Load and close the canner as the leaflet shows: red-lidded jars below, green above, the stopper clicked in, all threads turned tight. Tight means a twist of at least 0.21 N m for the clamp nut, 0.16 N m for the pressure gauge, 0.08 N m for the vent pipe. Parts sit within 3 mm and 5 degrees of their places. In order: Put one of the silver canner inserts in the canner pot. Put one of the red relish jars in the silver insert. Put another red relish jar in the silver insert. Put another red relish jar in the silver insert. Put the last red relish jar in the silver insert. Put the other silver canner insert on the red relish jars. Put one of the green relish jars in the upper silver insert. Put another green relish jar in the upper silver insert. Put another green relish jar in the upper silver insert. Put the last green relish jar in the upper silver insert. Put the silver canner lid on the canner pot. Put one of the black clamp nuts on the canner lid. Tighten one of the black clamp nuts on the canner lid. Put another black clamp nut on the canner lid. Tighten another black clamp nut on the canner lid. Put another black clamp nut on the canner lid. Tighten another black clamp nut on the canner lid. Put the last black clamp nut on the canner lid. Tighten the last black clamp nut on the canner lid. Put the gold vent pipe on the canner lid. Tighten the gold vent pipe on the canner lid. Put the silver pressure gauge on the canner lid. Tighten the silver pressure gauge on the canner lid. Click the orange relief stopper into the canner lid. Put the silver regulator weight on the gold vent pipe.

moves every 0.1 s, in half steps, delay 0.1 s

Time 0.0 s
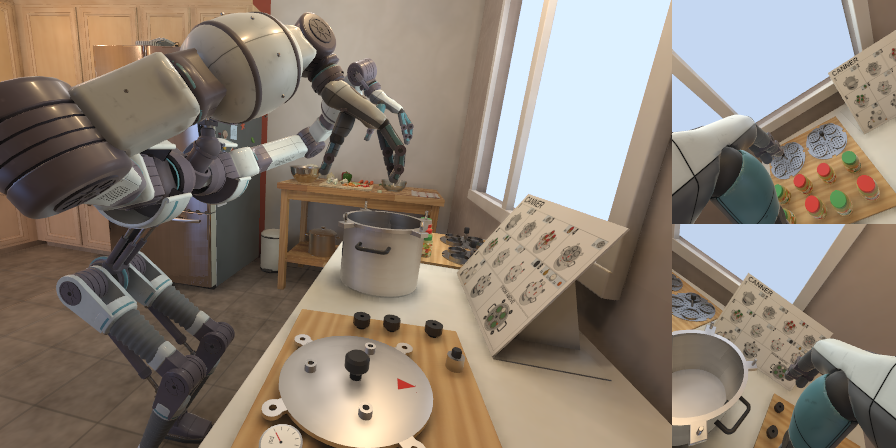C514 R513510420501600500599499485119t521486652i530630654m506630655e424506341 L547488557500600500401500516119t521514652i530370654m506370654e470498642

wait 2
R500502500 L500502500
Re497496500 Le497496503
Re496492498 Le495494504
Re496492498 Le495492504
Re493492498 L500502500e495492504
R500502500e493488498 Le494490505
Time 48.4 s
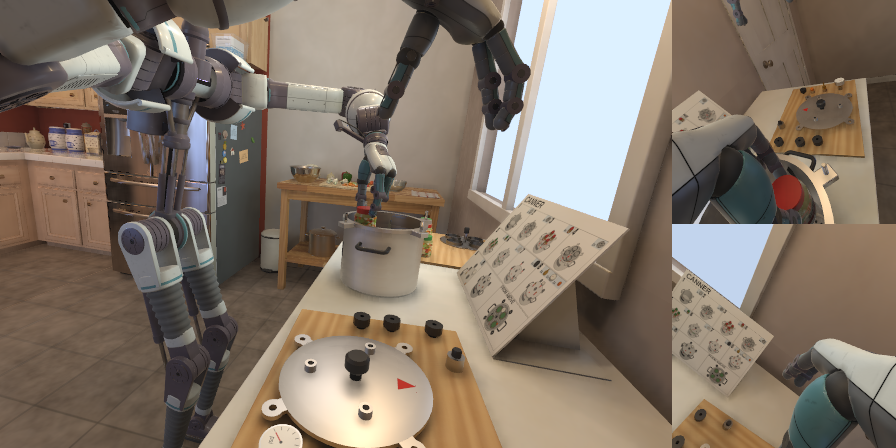C514 R534485362500600500600500491119t521486652i534629654m509630655e410483339 L523540452485599493457499590025t521474653i522413655m509444579e515461591

L501578502e501548492
L500568500e501542492
L500554500e499534493
L498542501e498526494
L497532500e499520496
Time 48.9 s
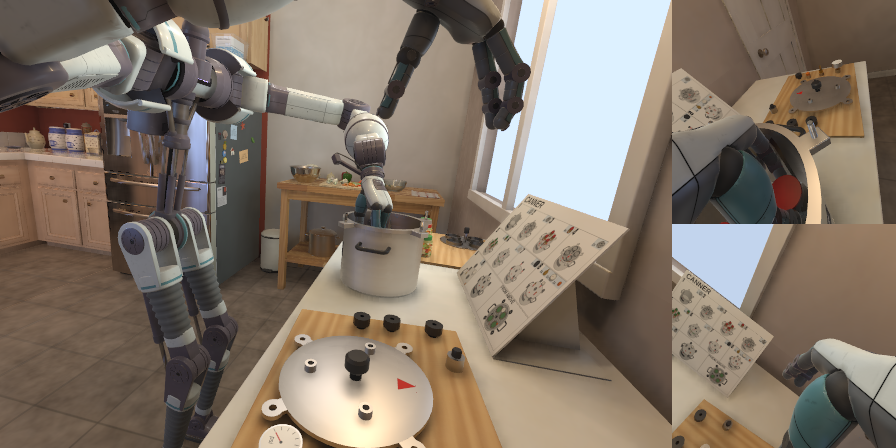C514 R534485362500600500600500491119t521486652i534629654m509630655e410483339 L523559452485599493457499590025t521474653i522413655m509444579e515471589

L500524500t503482497
L501522502
L501516502
L500516500
hold
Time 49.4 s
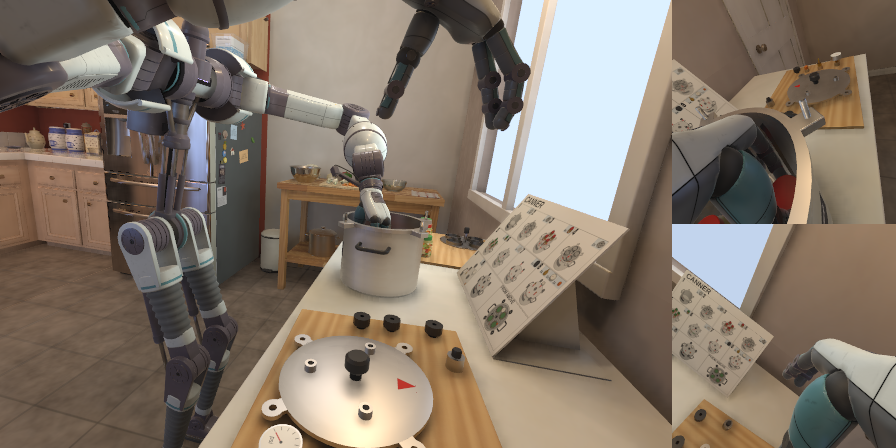C514 R534485362500600500600500491119t521486652i534629654m509630655e410483339 L523566452485599493457500590025t522474653i522413655m509444579e515475589

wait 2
Lt501486498i502513498
Lt500495499i500504499
Lt500501500i500500499
L500498500i500500499
Lt500501500i500499500
L500494500t500501500
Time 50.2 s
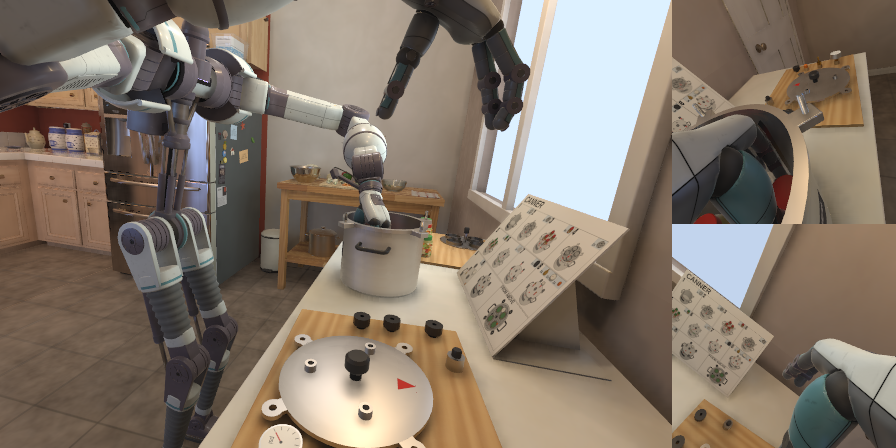C514 R534485362500600500600500491119t521486652i534629654m509630655e410483339 L523566452485599493457500590028t522476653i522411654m509444579e515475589

L500482500t500503500i499498500
L500466500t500507500i499493500m500501504
L500446500t500505500m500500507e501464504
L500430500t500502500m500500507e502452506
L500412500i500498500m500500508e502444509
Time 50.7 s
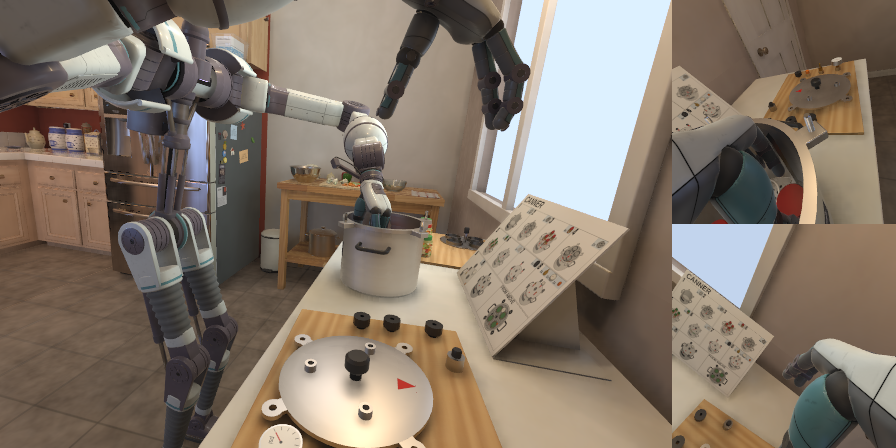C514 R534484362500600500600500491119t521486652i534629654m509630655e410482339 L523555452485599493457500590037t522482653i521404654m509445585e515468590

L497404500m499501506e501442510
L500394500m499501505e498438510
L504396507m500500503e493438514
L515420537503498497500
L528448565505496496500
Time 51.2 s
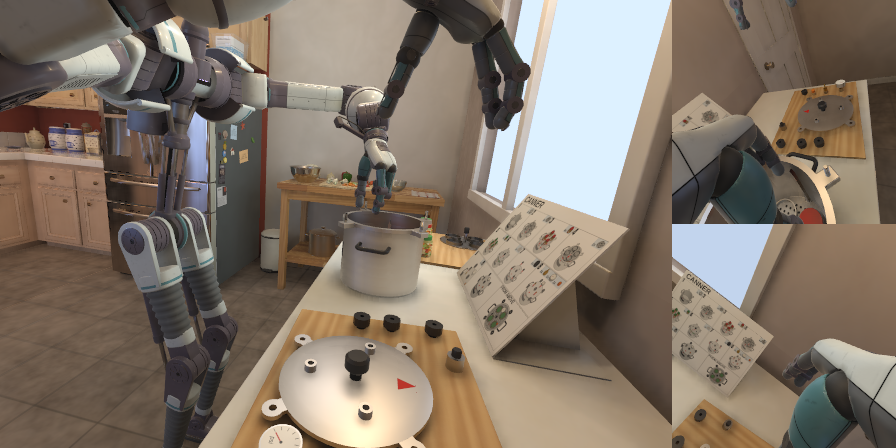C514 R534485362500600500600500491119t521486652i534629654m509630655e410483339 L524529455486599494456500590037t522481653i521403654m509446592e513453596

L538474586505496496500
L541492596506496495500e466488575
L544500599505496493500e462488573
L544500596505494493500e461494572
L541500596505494493500e460498567
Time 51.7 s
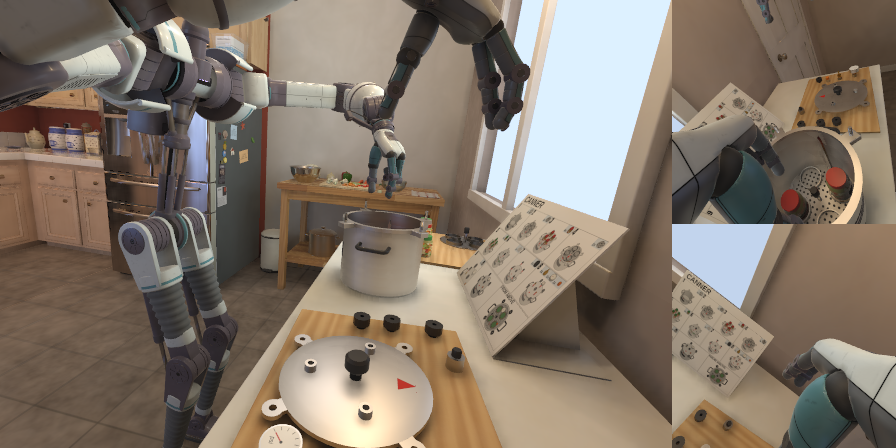C514 R534485362500600500600500491119t521486652i534629654m509630655e410483339 L536526481492600497452499588037t522481653i521403654m509445593e504450616

L540504594508494494500e459500563
L543510595506496492500e458502559
L543520595505496493500e458506556
L540532594506494495500e460514555
L540532592505494493500e462514548
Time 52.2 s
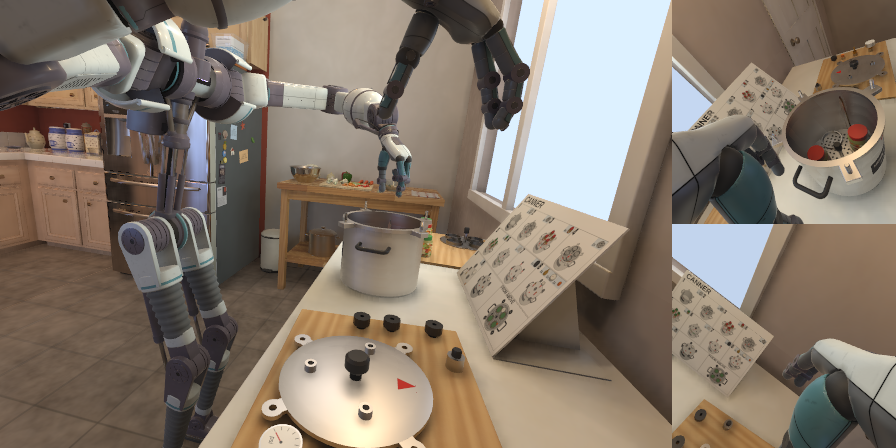C514 R534485362500600500600500491119t521486652i534629654m509630655e410483339 L548530507499600501448498585037t522481653i521403654m509445593e492452633

L540532592505496493500e462514542
L539536590505496493500e461514543
L539536590506494492500e464514538
L540536592506494492500e464514535
L540536592504496492500e465514532
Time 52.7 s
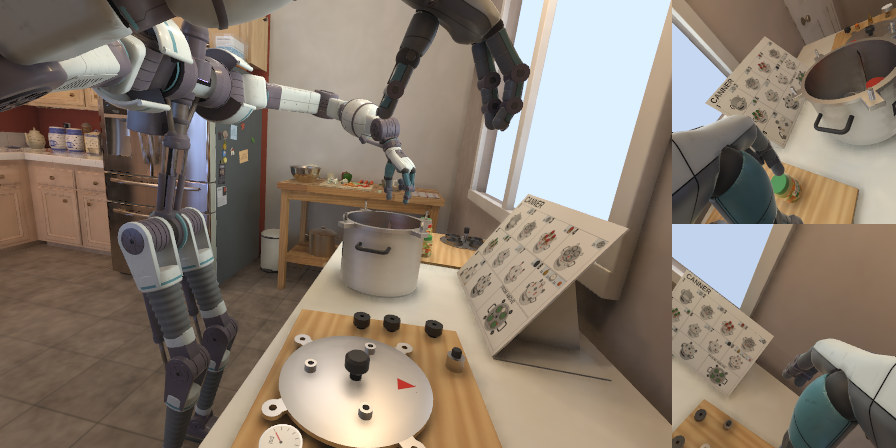C514 R534485362500600500600500491119t521486652i534629654m509630655e410483339 L559540532505600506444498583037t522481653i521403654m509445593e482456644

L540536592504496492500e465512530
L537538591505494493500e469514526
L539532587504494492500e472512523
L534534581505496493500e477512519
L531532568503496495500e483510514
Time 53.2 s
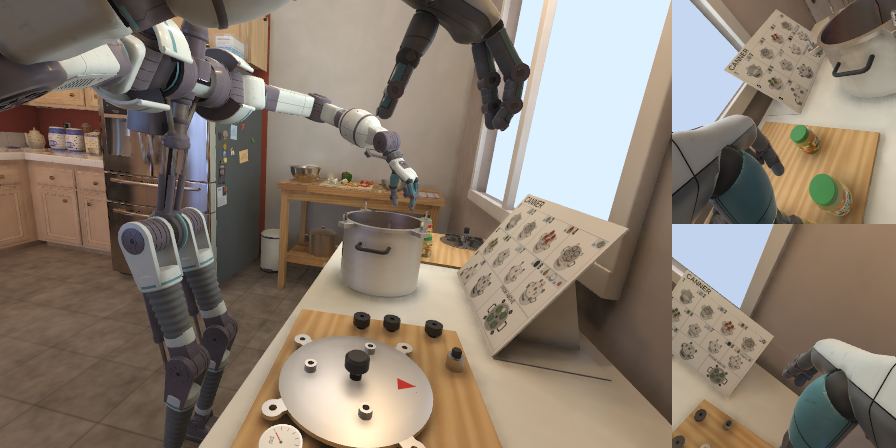C514 R534485362500600500600500491119t521486652i534629654m509630655e410483339 L570549556511599509440499580037t522481653i521403654m509445593e474459651

L523534549503496495500
L513538528
L505532512
L503524503
L500514500
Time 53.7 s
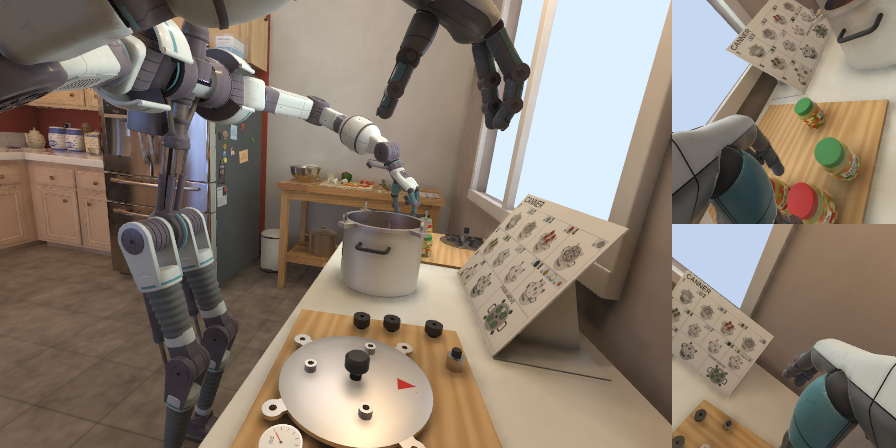C514 R534485362500600500600500491119t521486652i534629654m509630655e410483339 L574558564514598511439500579037t522481653i521403654m509445593e473462651

hold
hold
hold
L500512500
L502526499
L502530499
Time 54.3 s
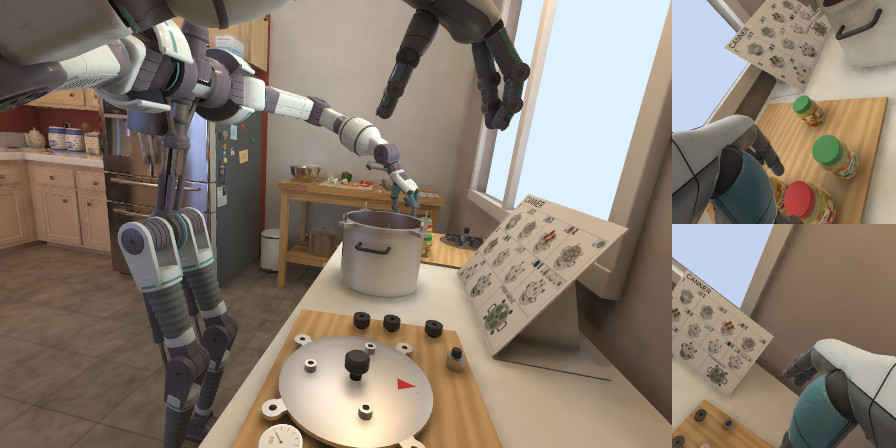C514 R534485362500600500600500491119t521486652i534629654m509630655e410483339 L573560564513598511439500579037t522481653i521403654m509445593e474463650

L503526500
L500522500
L498518501
hold
hold
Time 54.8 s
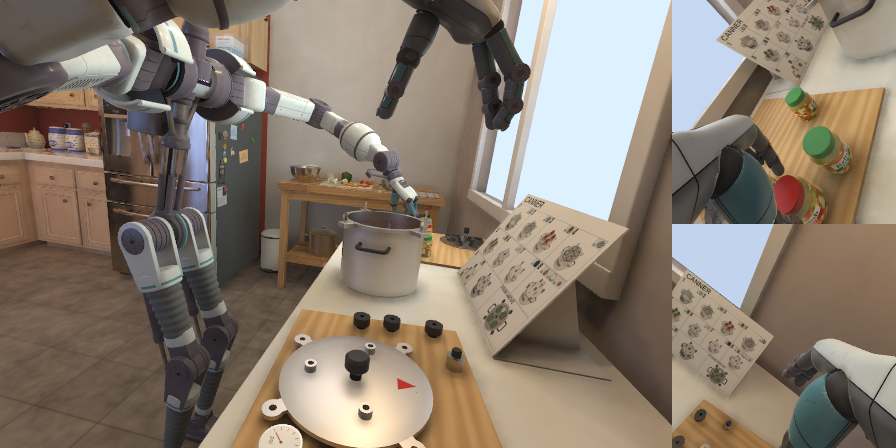C514 R534485362500600500600500491119t521486652i534629654m509630655e410483339 L574566564514598511439500579037t522481653i521403654m509445593e475465650

hold
Lt499496500i500503500
Lt499495500i500505500
Lt500495500
Lt500496500i500505500
Lt500496500i500505500
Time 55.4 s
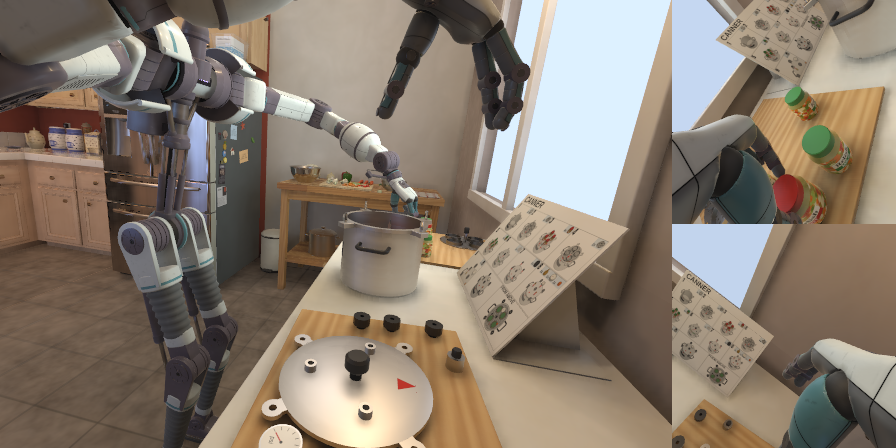C514 R534485362500600500600500491119t521486652i534629654m509630655e410483339 L574566564514598511439500579030t521477653i522408655m509445593e475465650

Lt500501500
Li500505500
Lt500496499i500503499
Lt501488498i501509498m500500497
Lt501482497i502515497m500501496
L499492498t501482497i502516497
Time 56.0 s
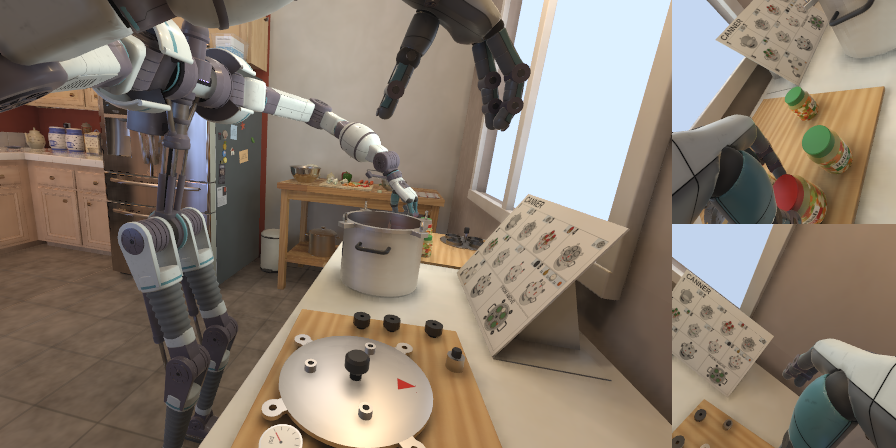C514 R534485362500600500600500491119t521486652i534629654m509630655e410483339 L574566564514598511439500579025t521475653i522413654m509446590e475465650

L499476498i502517497m500500496e495486504
L500454497t502482497i503517496m500500496e492480506
L499434496499498498500m500500496e488478510
L493422488498494501500m500500496e486476512
L485408473498488501500e488476507
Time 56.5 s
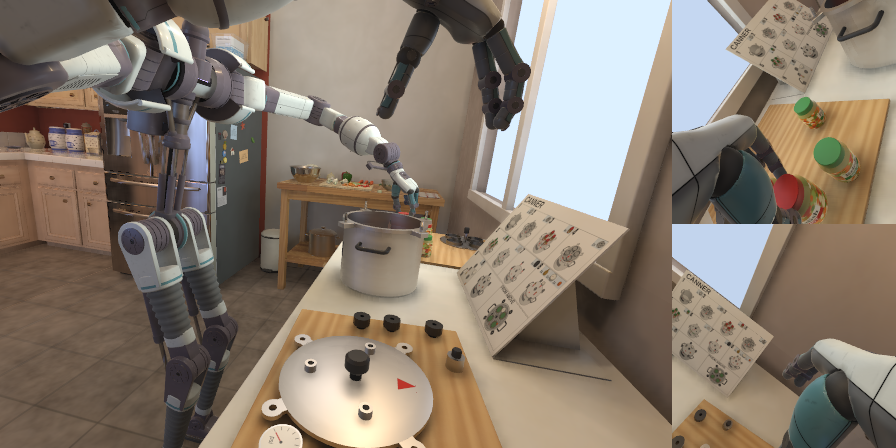C514 R534485362500600500600500491119t521486652i534629654m509630655e410483339 L573553563514599510437500578024t521474653i523413655m509446584e472460652

L479410453498480501500i502517496m500500496e497476500
L470428434498472501500
L463448419500466503500m500499497
L463452409498464501500
L461454407498462501500e549484459
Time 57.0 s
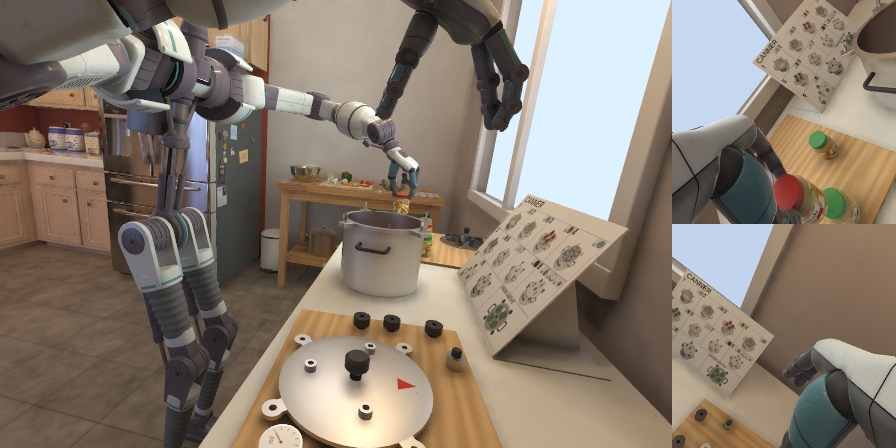C514 R534485362500600500600500491119t521486652i534629654m509630655e410482339 L564535544510599512419501558025t521474653i523413655m509445579e476456648

L457458408498462501500e558480448
L457456408498462501500e564480439
L457456408501462502500e569480427
L458454407501462502500e573476416
L458458407501462502500e575472403
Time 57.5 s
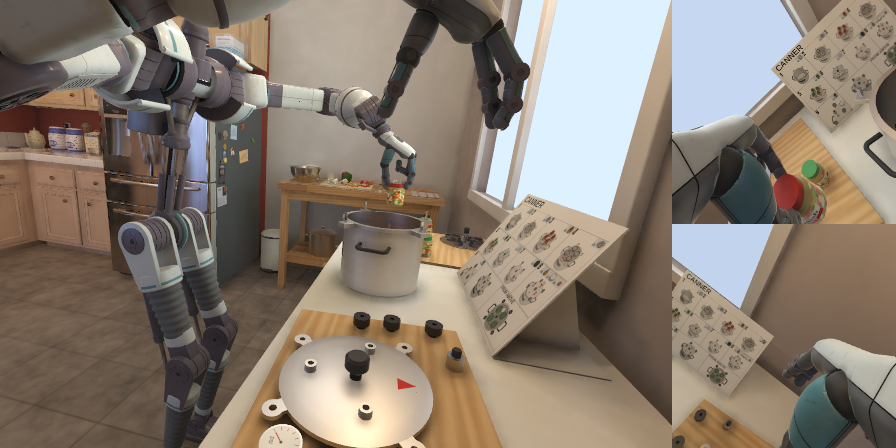C514 R534484362500600500600500491119t521486652i534629654m509630655e410482339 L553523520504599512403501526025t521474653i523413655m509445579e493451631

L458462407503462503500e575472393
L458456407504462502500e570470384
L458460407504462502500e564470374
L456468404504460502500e559474365
L455476402504460502500e554474356
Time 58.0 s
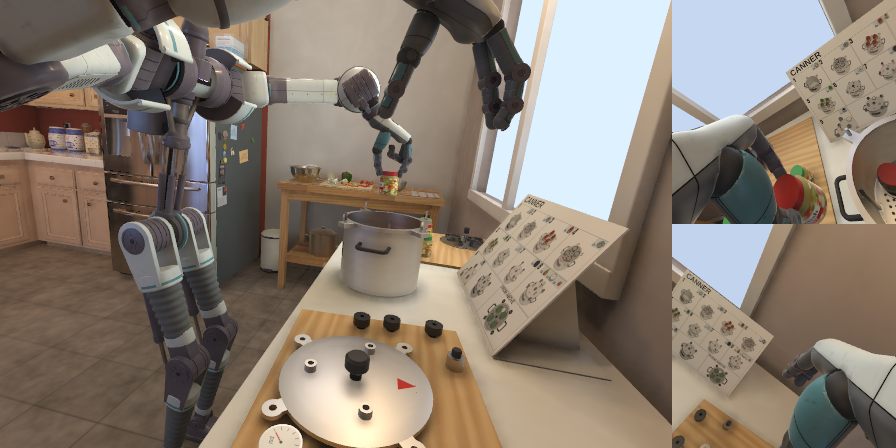C514 R534485362500600500600500491119t521486652i534629654m509630655e410482339 L541513495498599513401500489025t521474653i523413655m509445579e511444600

L455486400505460503500e540450346
L458504407507462502500e525432349
L464516420506468500500e509428362
L472536445504478502500e502450394
L485544473501488502500e497470434
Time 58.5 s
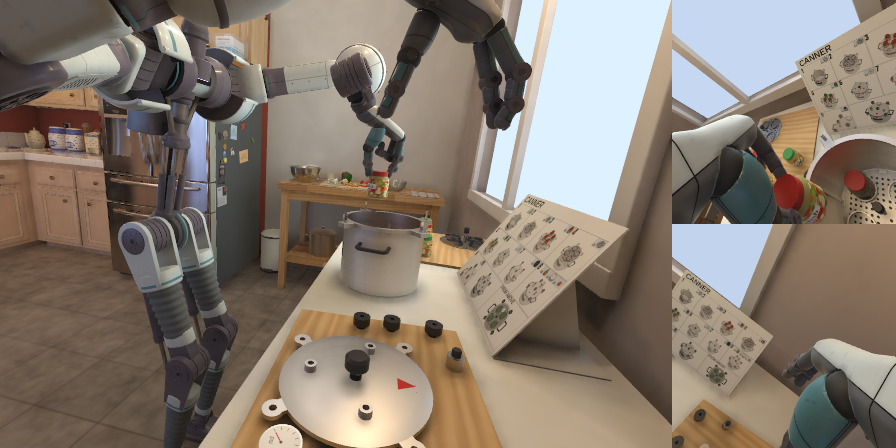C514 R534485362500600500600500491119t521486652i534629654m509630655e410483339 L530516473493599516409500459025t521474653i523413655m509445579e517430564

L499538493500496500500e496482467
L501530502e500498484
L500522503
hold
hold
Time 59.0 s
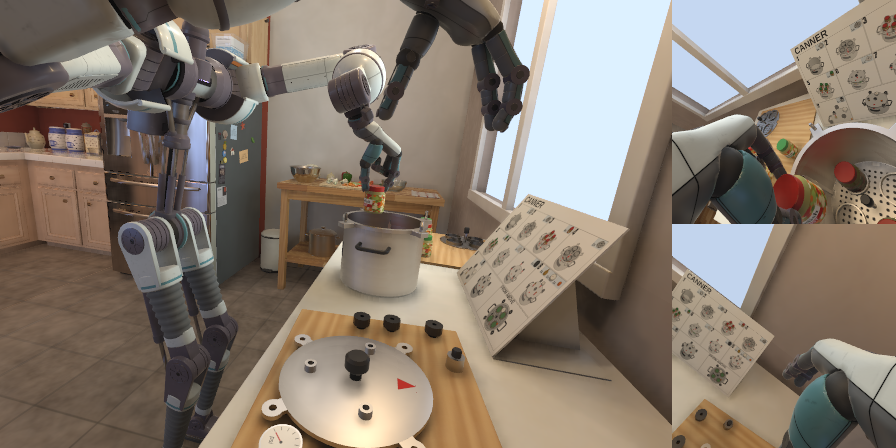C514 R534485363500600500600500491119t521486652i534629654m509630655e410483339 L530523472493598516410500457025t521474653i523413655m509445579e516429559

hold
hold
L498514504
L498530507500500503500
L500548506
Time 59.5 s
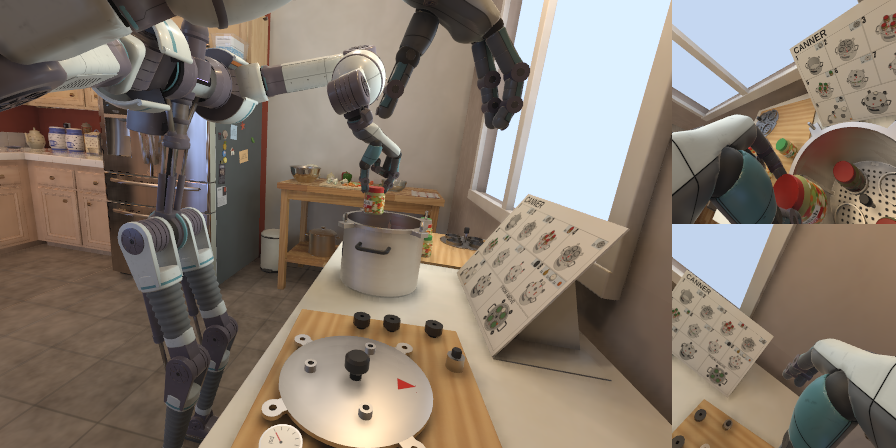C514 R534485362500600500600500491119t521486652i534629654m509630655e410483339 L529526473492598516410499457025t521474653i523413655m509445579e517431560

L501560502e508532491
L500578500e509542482
L499588498e509550482
L497588500e509552482
L500580500e506550485
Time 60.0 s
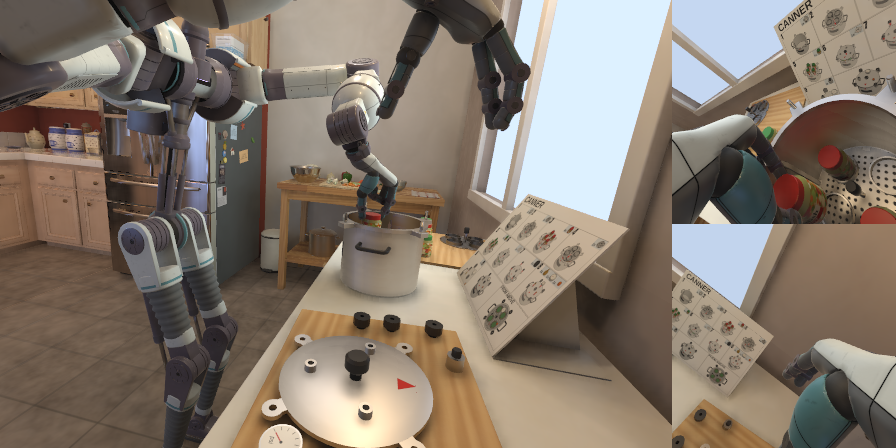C514 R534485362500600500600500491119t521486652i534629654m509630655e410483339 L529547473491598516410499457025t521474653i523413655m509445579e519443555

L501568502e505544488
L500554500e502534490
L497544500e501528492
L500530500e500520494
L500524500e502516496
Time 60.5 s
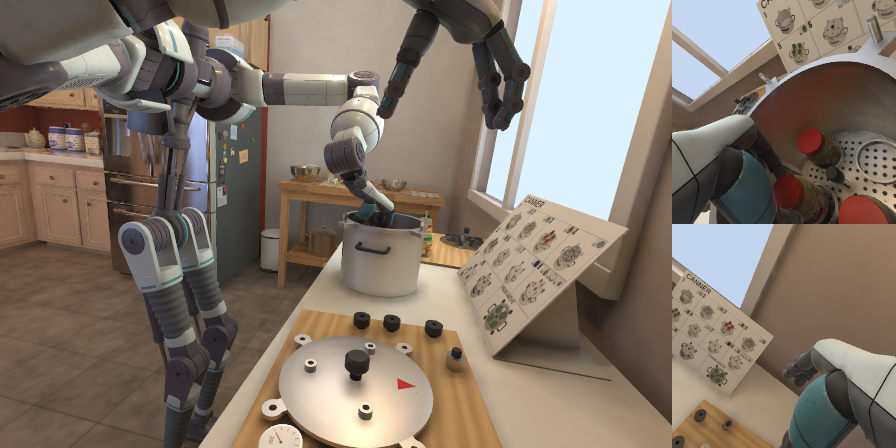C514 R534484362500600500600500491119t521486652i534629654m509630655e410482339 L530562473491598516410499457025t521474653i523413655m509445579e520452553

L498522501e502514496
L500516500e500510497
L500514500e500508497
L498510501
hold
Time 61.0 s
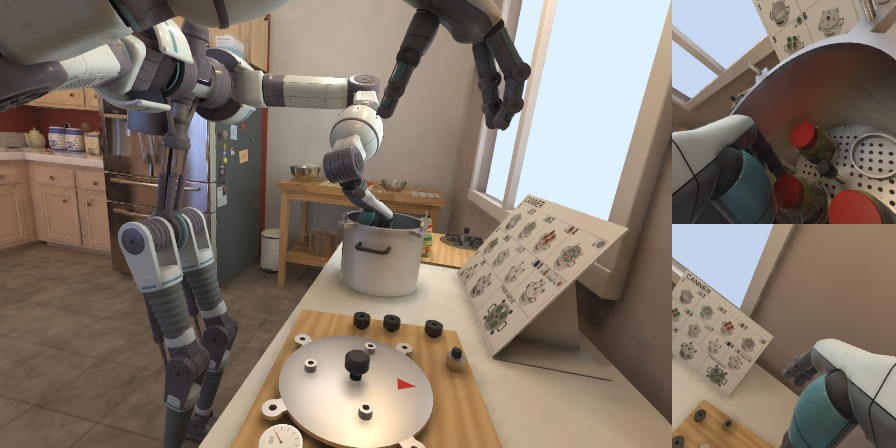C514 R534485362500600500600500491119t521486652i534629654m509630655e410483339 L530566473492598516410499457025t521474653i523413655m509445579e520455552

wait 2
Lt501486497i501512497
Lt500495499i500504499
Lt500501500i500499500
L500500500
Lt500501500
L501496502t500501500i500499500
L500482500t500503500i500497500
L500464500t500506500i499493500m500501504
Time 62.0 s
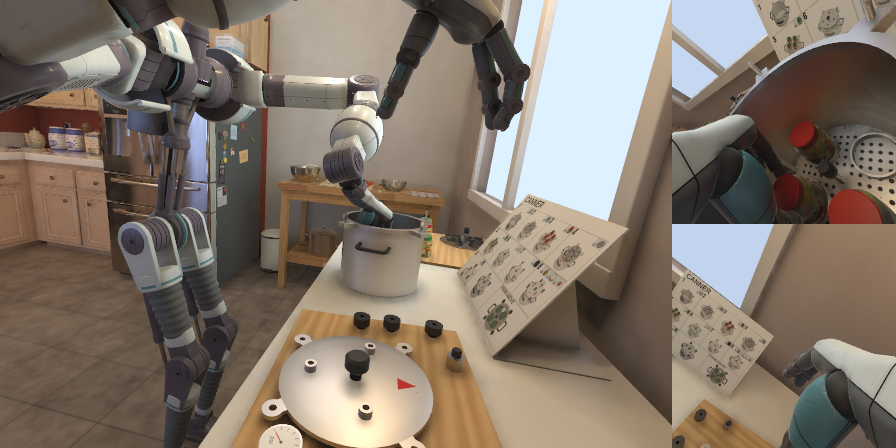C514 R534485362500600500600500491119t521486652i534629654m509630655e410483339 L530566473492598516410499457029t521477653i522411655m509445579e520454552

L500446500m500500507
L500430500t500502500m500500507e495454512
L500412500i500498500m500500508e493440514
L500400500m500500507e491436518
L498398501e491438521
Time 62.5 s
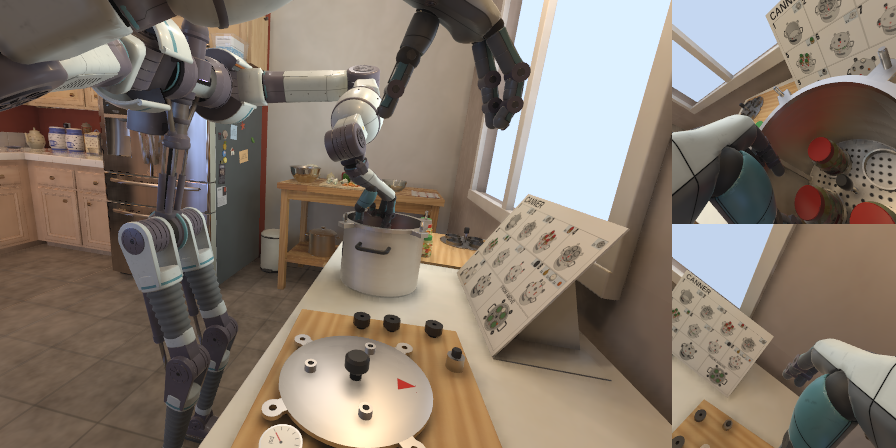C514 R534484362500600500600500491119t521486652i534629654m509630655e410483339 L530547473492599515410499457036t521481653i521404655m509446589e519441557

L505398506500502500500e489438527
L522418529500512500500e485448557
L542446559498524501500e483462592
L556476579496532501500e478478617
L560500588496536501500e475496626
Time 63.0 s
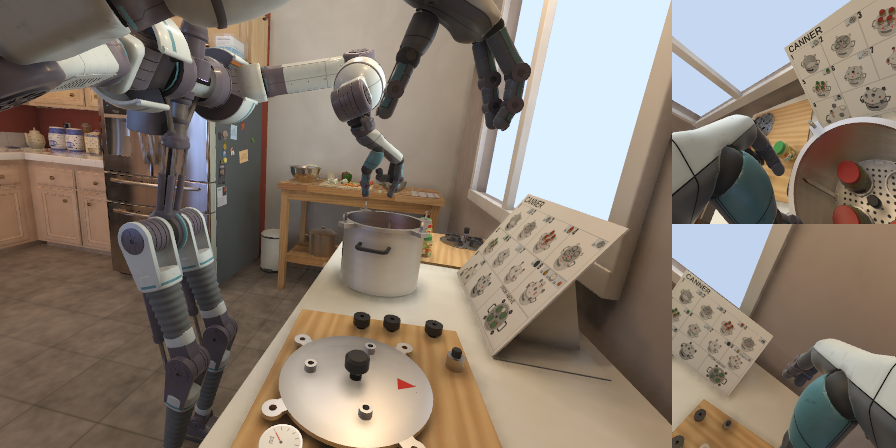C514 R534485362500600500600500491119t521486652i534629654m509630655e410483339 L536526481494599515405499469036t521481653i521403655m509445592e515429576

L563508588496538498500e469504625
L562518586496538498500e465514623
L559526586497538500500e463522617
L559526583496536498500e459524610
L559532583496536498500e457528601
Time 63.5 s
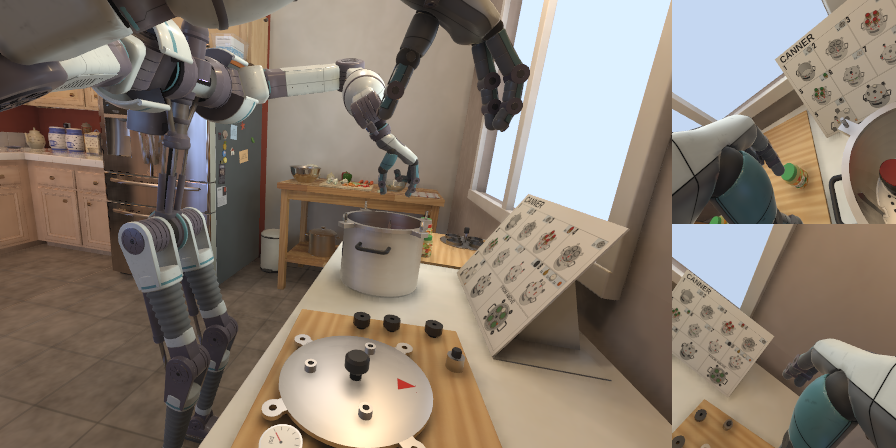C514 R534485362500600500600500491119t521486652i534629654m509630655e410483339 L553530505499599515400499504036t521481653i521403655m509445592e506432607

L561534585499536498500e455528593
L561532585499536498500
L559534586497536497500e451550585
L559534586497536497500e455550574
L562534586499536498500e459536560
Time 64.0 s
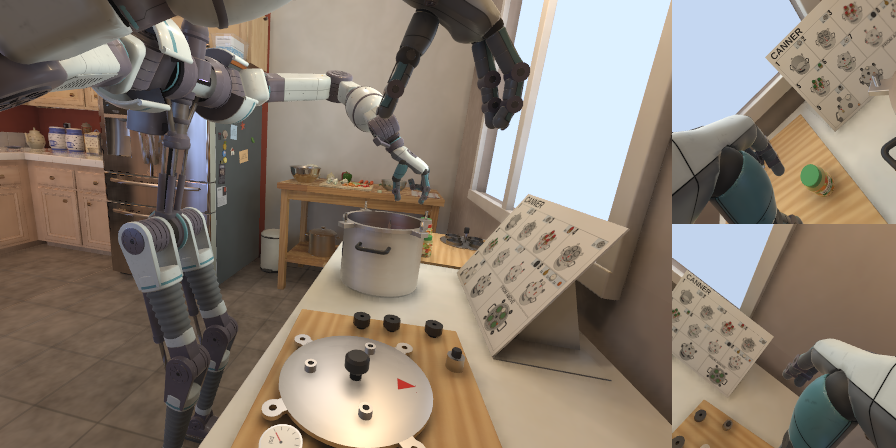C514 R534485362500600500600500491119t521486652i534629654m509630655e410483339 L569538527505599513407500537036t521481653i521403655m509445592e494442629

L562532584499536498500e464540551
L559532583499536498500
L557534580500534497500
L555528574500532497500
L549528568502530499500e494524508
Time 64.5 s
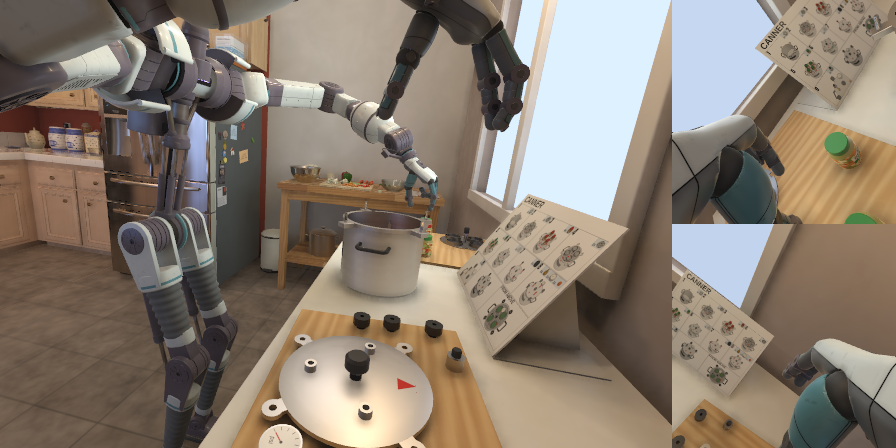C514 R534484362500600500600500491119t521486652i534629654m509630655e410483339 L586547549511599512425500566036t521481653i521403655m509445592e488448637

L547528565502528499500e495542509
L538532552500522497500
L524540535502514499500
L513532518
L504526505502502499500
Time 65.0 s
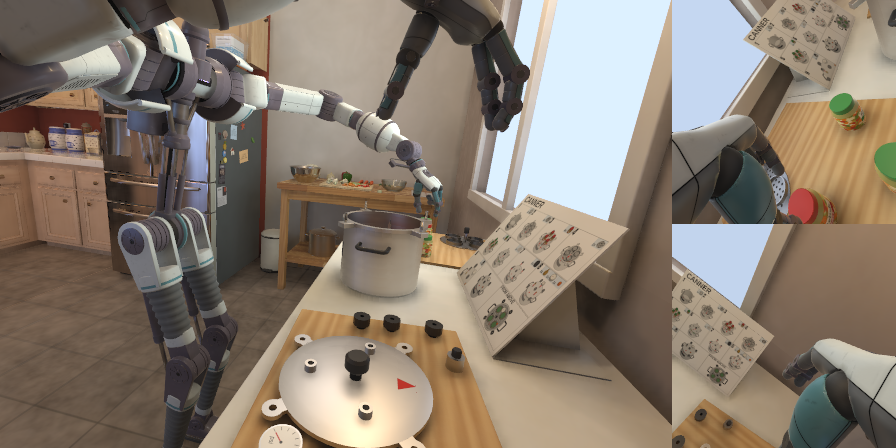C514 R534485363500600500600500491119t521486652i534629654m509630655e410483339 L596555563513599510439500579036t521481653i521403655m509445592e488458638

L500516500
hold
hold
hold
L500514500
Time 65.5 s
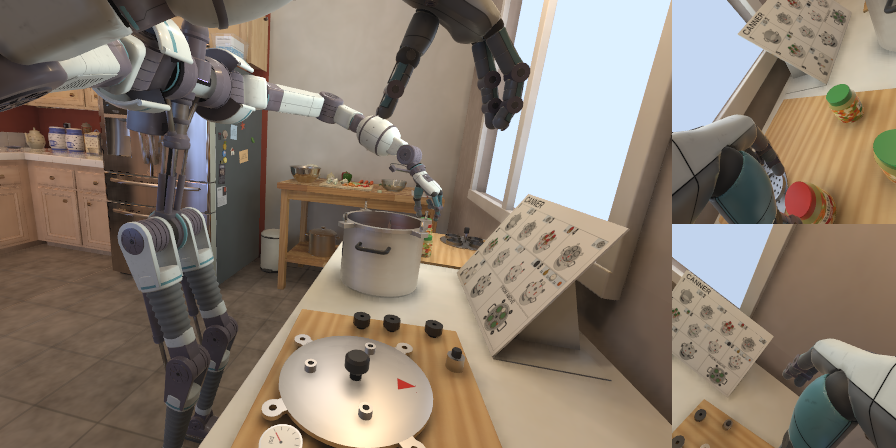C514 R534485362500600500600500491119t521486652i534629654m509630655e410483339 L596558563514598511439500580036t521481653i521403655m509445592e488459637

L500526500
L500530500
L500526500
L500522500
L500516500e503502495
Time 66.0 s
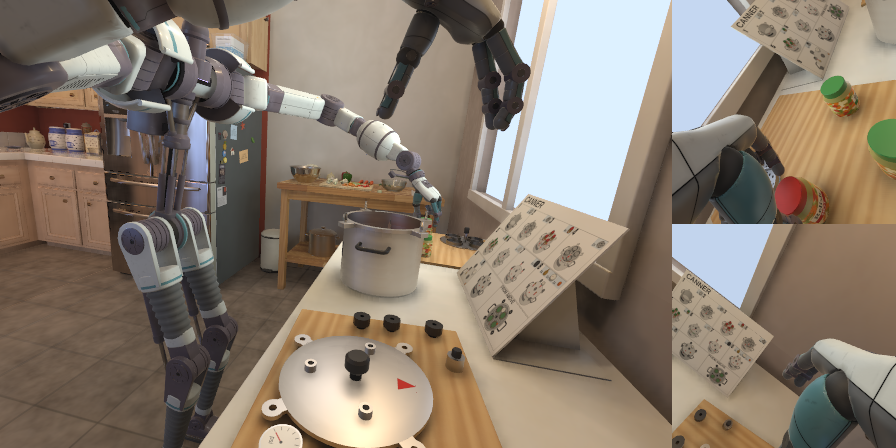C514 R534485362500600500600500491119t521486652i534629654m509630655e410483339 L596565563514598511440500580036t521481653i521403655m509445592e489462636

L500508500e502498496
Le502500499
hold
hold
hold
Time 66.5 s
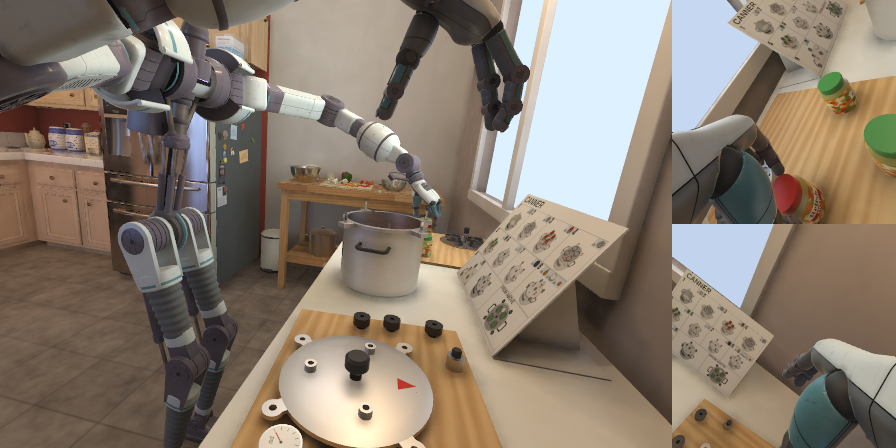C514 R534485362500600500600500491119t521486652i534629654m509630655e410483339 L596566563514598511440500580036t521481653i521403655m509445592e490462636

hold
Lt500496500i500503500
Lt500495500i500505500
Lt500495500
Lt500496500i500505500
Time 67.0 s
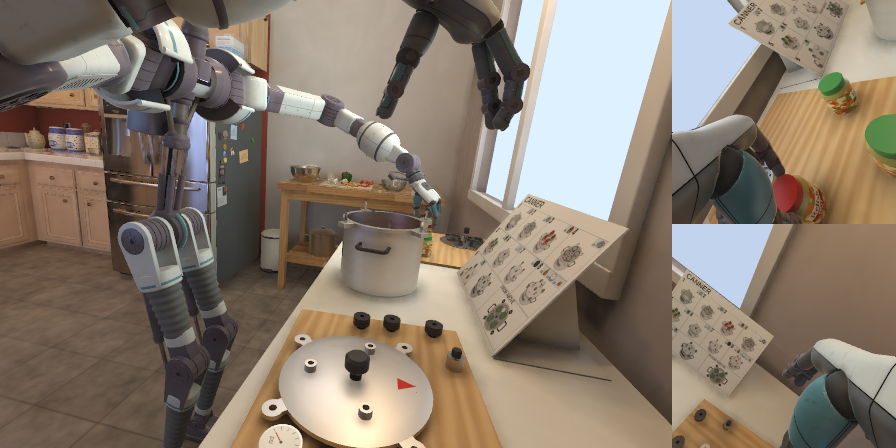C514 R534485362500600500600500491119t521486652i534629654m509630655e410483339 L596566563514598511440500580030t521477653i522407655m509445592e490462636

Lt500496500i500505500
Lt500501500i500505500
Li500505500
Lt500496499i500504499
Lt501488498i501510498m500500497
Lt501481497i502515497m500501496
L500492500i502516496
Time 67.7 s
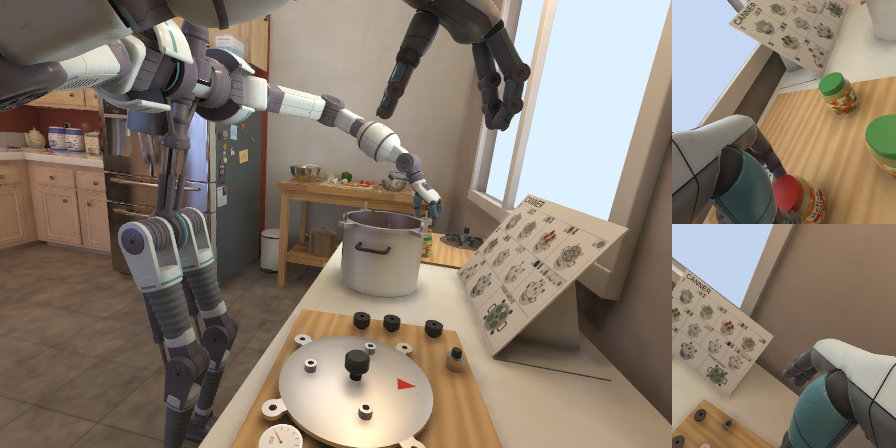C514 R534485362500600500600500491119t521486652i534629654m509630655e410483339 L596566563514598511439500580026t521475653i522413654m509445591e490462636

L500476500t501482497i502517496m500500496
L499456496500502500500i503518496m500500496
L495438488498506501500m500500496e491474508
L484434469498514501500t502482496m500500496
L472436442500524503500
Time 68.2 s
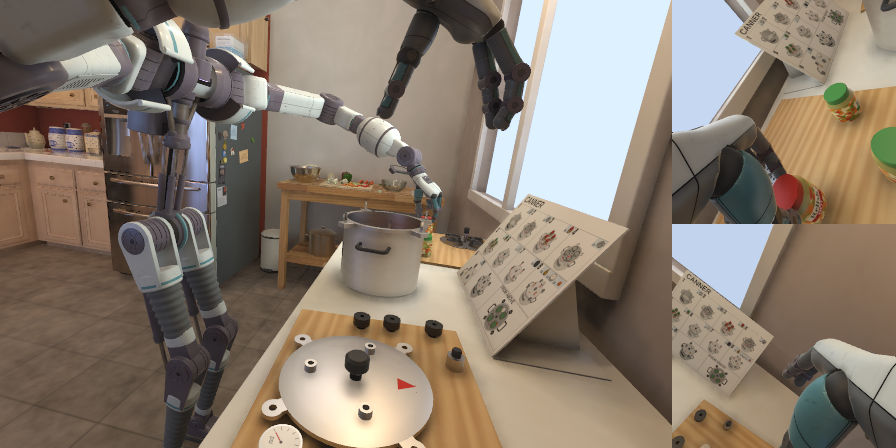C514 R534484362500600500600500491119t521486652i534629654m509630655e410482339 L595556561514599510442500582024t521474653i523413655m509446585e488457638

L464448423500532506500m500500496
L463450416500536506500e519492482
L464452413500538506500e522490476
L462452412500538506500m500499498e524494472
L461450413498538504500e526494468
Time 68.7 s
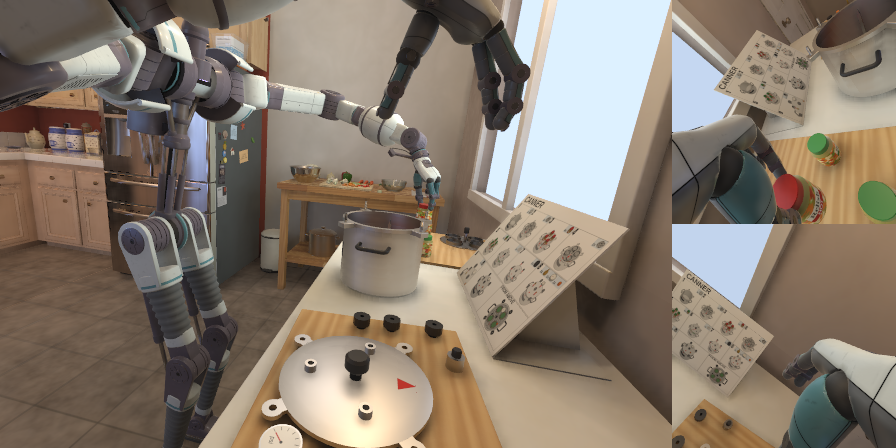C514 R534485362500600500600500491119t521486652i534629654m509630655e410483339 L585542540513599506470499596024t521474653i523413655m509446580e492455633

L460452411498538504500e527494464
L460454411498538504500e530494461
L461454413498538504500e532494457
L462452412500538503500e534494453
L462450412498538501500e533490449
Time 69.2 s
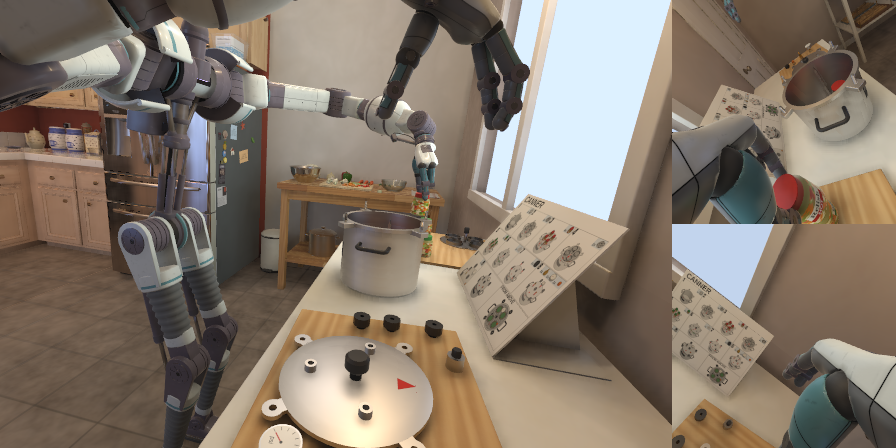C514 R534485362500600500600500491119t521486652i534629654m509630655e410483339 L574530516512599500506499600025t521474653i523413655m509445579e500453623

L461454413497538503500e535492445
L461452413498538501500e534490440
L461454413498538501500e534492435
L462452412498538501500e533490433
L461460410498538501500e533492428
